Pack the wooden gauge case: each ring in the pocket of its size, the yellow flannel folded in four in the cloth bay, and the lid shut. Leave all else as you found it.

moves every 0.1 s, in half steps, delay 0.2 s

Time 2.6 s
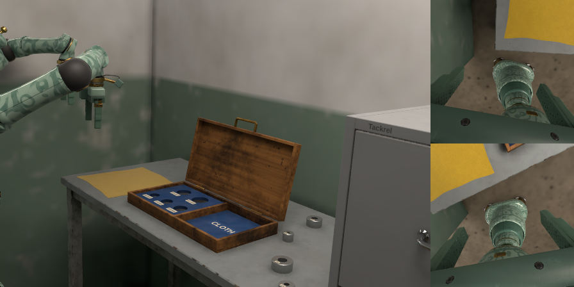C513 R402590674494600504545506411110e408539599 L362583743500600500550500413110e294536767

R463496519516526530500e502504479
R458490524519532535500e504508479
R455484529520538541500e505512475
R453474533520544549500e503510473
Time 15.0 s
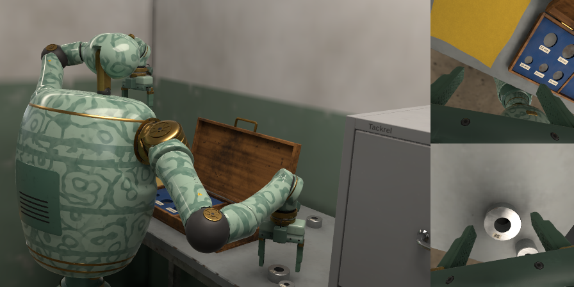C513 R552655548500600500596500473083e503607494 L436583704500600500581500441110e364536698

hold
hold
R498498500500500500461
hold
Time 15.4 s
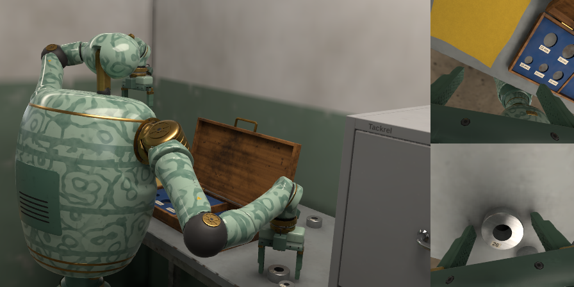C513 R552658548500600500596500473083e503608495 L436583704500600500581500441110e364536698

hold
hold
hold
hold
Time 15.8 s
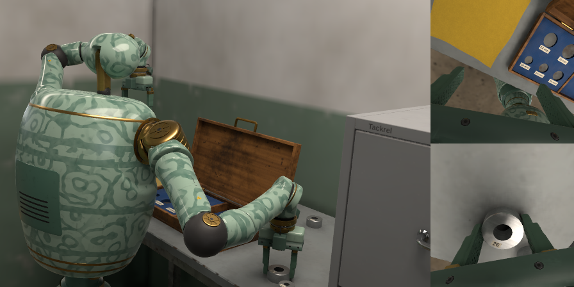C513 R551657549500600500596500473057e503608495 L436583704500600500581500441110e364536698

R500480498
R500458500e511476494
R494438511e521462494
R485432529500502500500e532456498
R476448555500506500500e548454507
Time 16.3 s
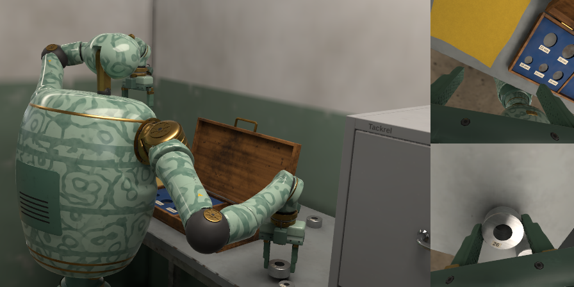C513 R552652549500600500596500473057e504606494 L436583704500600500581500441110e364536698

R466470580500510500500e563462521
R459484593500512500500e576464534
R455490598500512502500
R456494600502510502500
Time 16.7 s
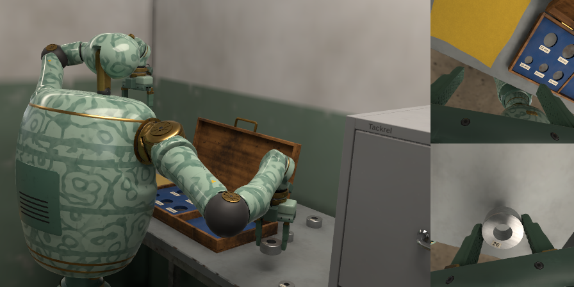C513 R546643562501600499595499468057e513597496 L436583704500600500581500441110e364536698

R456492600502510502500
R455490598502512502500
R455492598500512502500
R456492600500510500500
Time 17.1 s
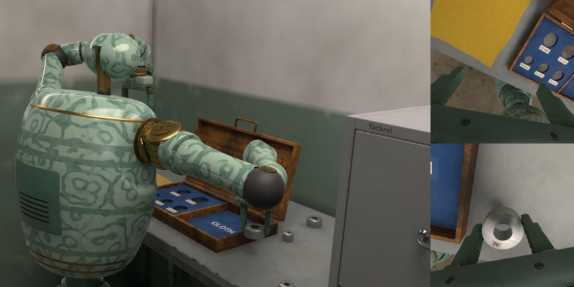C513 R535642586500600500591500459057e538582514 L436583704500600500581500441110e364536698

R456490600502510500500
R456490600502510502500
R458490600502512502500
R458490600502512500500
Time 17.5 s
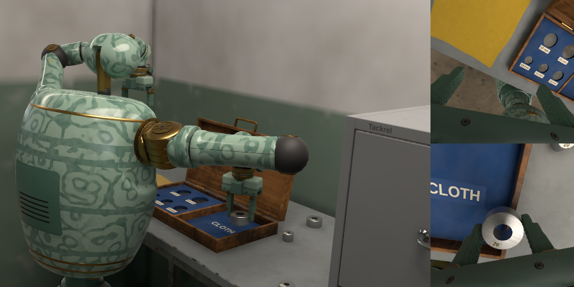C513 R527641605500600499588499453057e549573534 L436583704500600500581500441110e364536698

R458490600502510500500e504464628
R458492600502510500500e490468628
R458490602502512500500
R458490602502512502500
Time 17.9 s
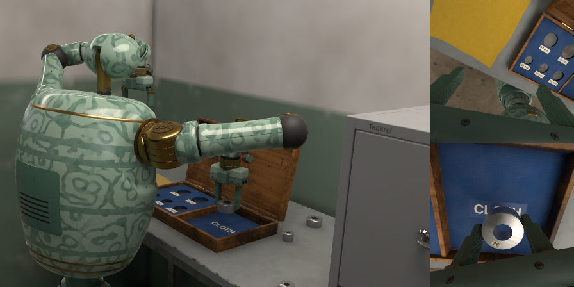C513 R518641626500600499584499446057e553565563 L436583704500600500581500441110e365536698

R458490600502512502500
R458490600502510500500
R458490602502510500500
R460492599502512500500
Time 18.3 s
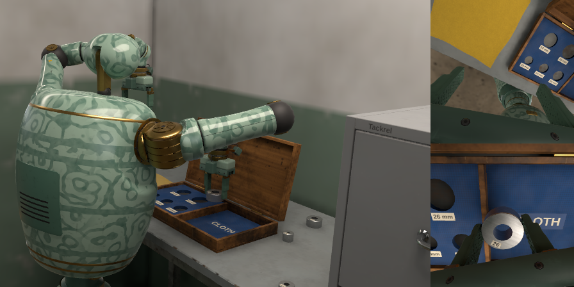C513 R508640650500600499578499438057e546560593 L436583704500600500581500441110e364536698

R463498593502512500500
R469514575502510500500
R479528553502510500500
R491536530502508500500
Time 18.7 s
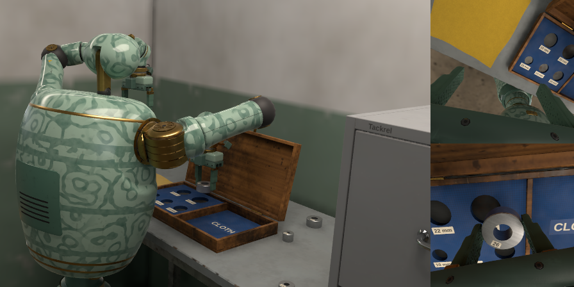C513 R499641669500600499573499432057e536562610 L436583704500600500581500441110e364536698

R498534513502506500500
R502518502
R502504500
hold
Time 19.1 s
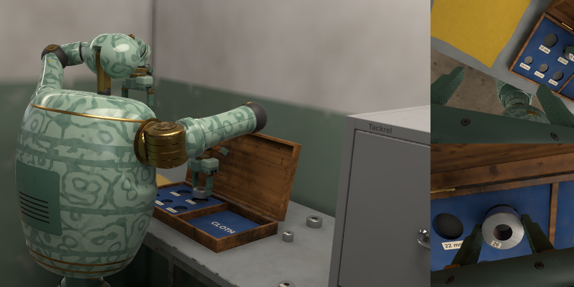C513 R498648673500600500570500429057e533567614 L436583704500600500581500441110e364536698

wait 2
R498500498
R496504499
R496508499
R498508498
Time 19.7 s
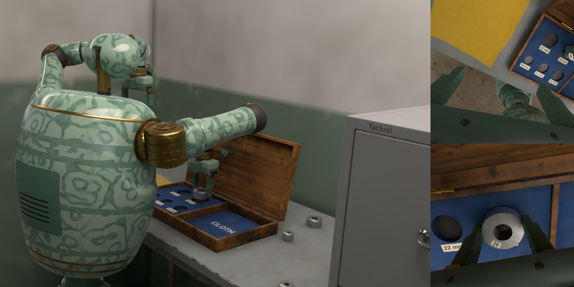C513 R498649673500600500570500429057e533568615 L436583704500600500581500441110e364536698

R500508498
R500508498
R500508498
R498506498
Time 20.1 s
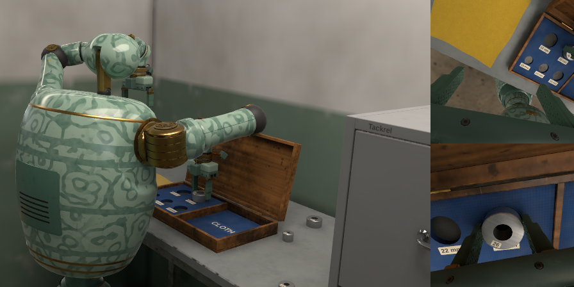C513 R497651673500600500570500429057e533569615 L436583704500600500581500441110e364536698

R498506498
R500508498
R500510498
R500496500
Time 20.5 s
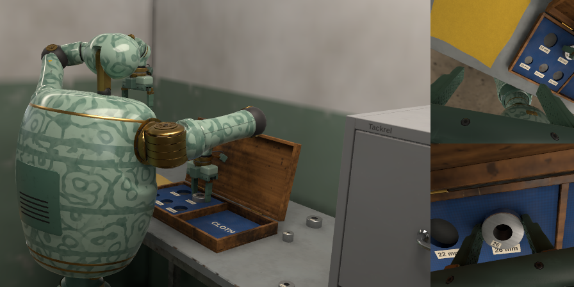C513 R497653673500600500570500429057e533570615 L436583704500600500581500441110e364536698

hold
hold
hold
hold
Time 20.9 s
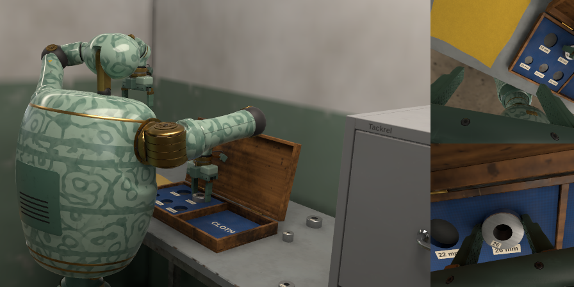C513 R497653673500600500570500429057e533570615 L436583704500600500581500441110e364536698

hold
R500490498
R500482498
R500478498
R500478498
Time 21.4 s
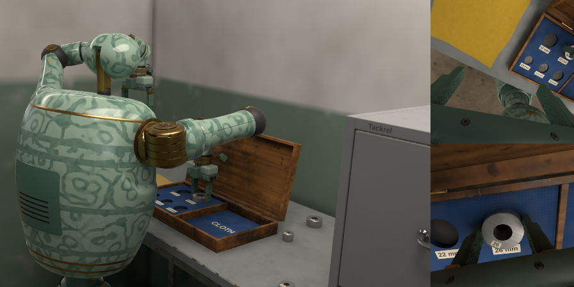C513 R497653673500600500570500429057e533569615 L436583704500600500581500441110e364536698

hold
hold
hold
R498496498
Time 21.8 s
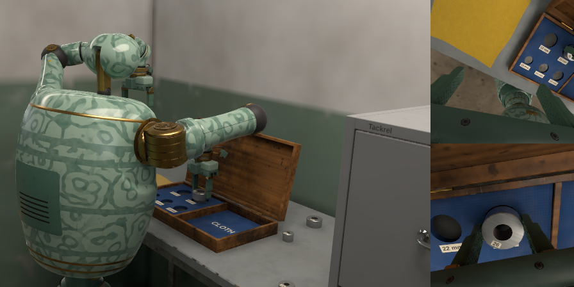C513 R497650673500600500570500429057e533568615 L436583704500600500581500441110e364536698

hold
R498498498
R498502498
R500506498
R500508498
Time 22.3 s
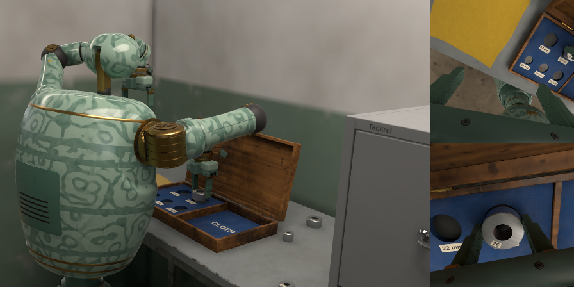C513 R497650673500600500570500429057e533568615 L436583704500600500581500441110e364536698

R500508498
R500508500
R500508500
R498508498
